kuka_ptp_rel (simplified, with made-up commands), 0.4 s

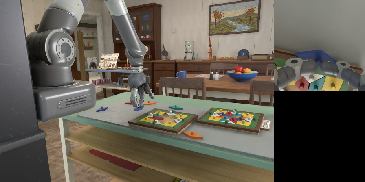R joints -14 32 -8 119 1 32 -26, 533 53 73, 3 0 -100, 96 29 3, 4, tips 0 -16 158, 30 126 156, 0 12 160, -30 127 155. Torso joints 739. Base. Camera -268 -619 357, 75 64 -19, 64 -77 -4

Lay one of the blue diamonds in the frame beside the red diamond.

PTP_REL {A1 7.11, A2 -1.18, A3 -3.35, A4 3.09, A5 2.71, A6 -0.70, A7 1.17}
GRIP(0.0)
